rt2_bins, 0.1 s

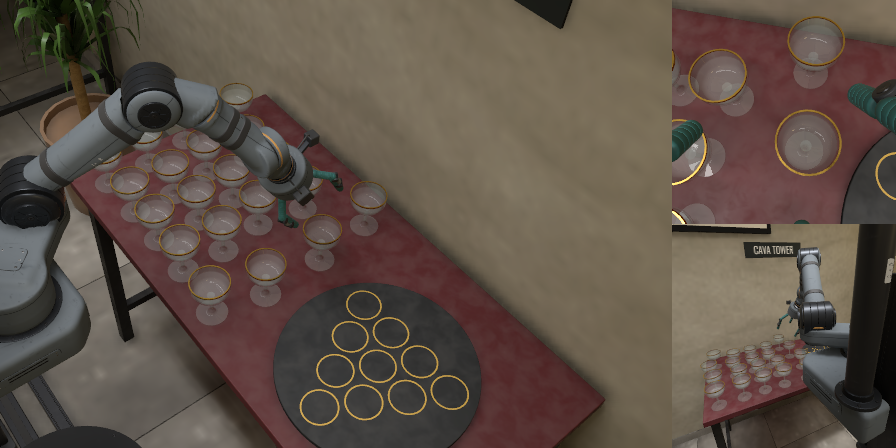R 689 -23 231, 53 15 -83, 71 -61 34, 128. Base. Camera -74 -862 1416, 48 46 -75, 76 -65 8

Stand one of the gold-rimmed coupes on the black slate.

0 126 122 126 132 128 116 0 128 128 128
